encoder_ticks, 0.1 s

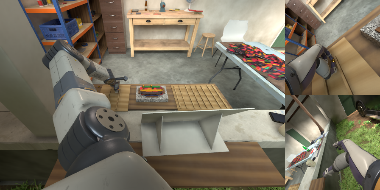R joints -8 33 24 139 -141 58 -92, 496 -313 282, 69 66 -30, 69 -72 -1, 96, tips 15 -12 123, 21 106 124, 4 106 125, -13 107 122, -28 104 102. L joints 48 99 -100 71 73 -14 62, 266 818 7, 0 0 -100, -49 -87 0, 0, tips 18 -35 106, 18 -57 108, 6 -44 64, -9 -41 58, -21 -40 52. Torso joints 637. Base. Head 62 41. Camera 89 75 618, 35 67 -66, 89 -46 0
1953,2424,2322,3627,440,2704,997,96,15,-12,123,21,106,124,4,106,125,-13,107,122,-28,104,102,2593,3179,905,2851,2874,1884,2754,0,18,-35,106,18,-57,108,6,-44,64,-9,-41,58,-21,-40,52,637,0,0,2048,2759,2519

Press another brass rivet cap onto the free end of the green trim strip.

1953,2424,2322,3627,440,2703,997,96,15,-12,123,21,106,124,4,106,125,-13,107,122,-28,104,102,2600,3204,949,2884,2898,1849,2689,0,20,-51,96,22,-40,97,6,-44,63,-10,-42,57,-21,-41,51,637,0,0,2048,2759,2519
